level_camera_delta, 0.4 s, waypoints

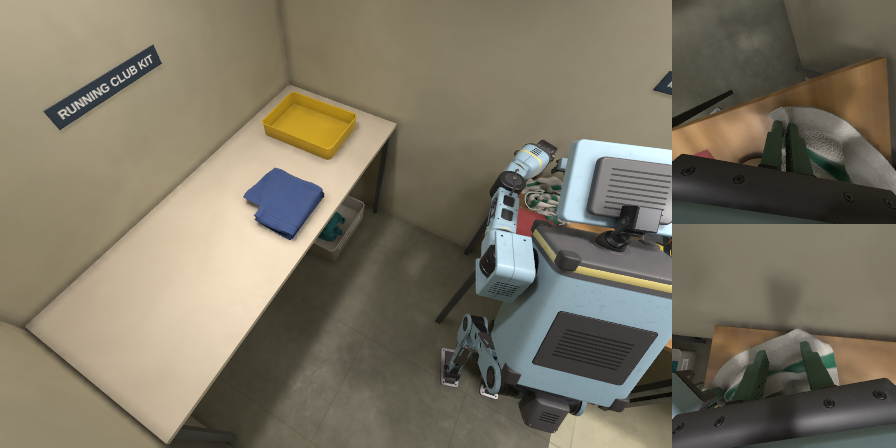R 990 1110 1017, 11 87 48, 98 -1 -21, 40. L 844 1181 1004, -1 100 0, 89 1 46, 7. Base. Camera 1204, 0 83 55, 100 0 0

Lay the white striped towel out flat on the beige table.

R500500500 L481484494501499500495 B500500500
